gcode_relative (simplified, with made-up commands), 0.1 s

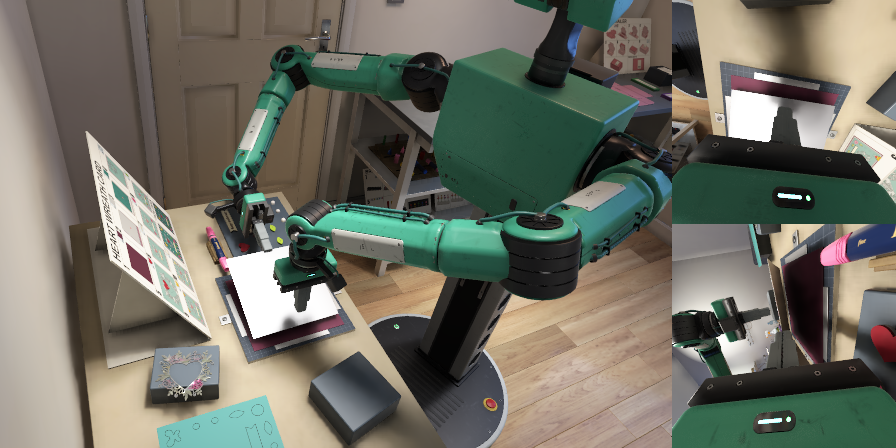R 512 -286 925, 30 92 -24, -7 -23 -97, 1. L 566 -106 932, 0 0 -100, 95 -31 0, 0. Base. Camera 1045 343 1666, -61 -50 -62, -71 69 14

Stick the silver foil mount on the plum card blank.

T1 G91 G1 X0.7 Y3.1 Z-1.1 A0.0 B0.0 C-0.2 S0.3
T2 G91 G1 X0.0 Y0.0 Z0.0 A0.0 B0.0 C0.0 S0.1
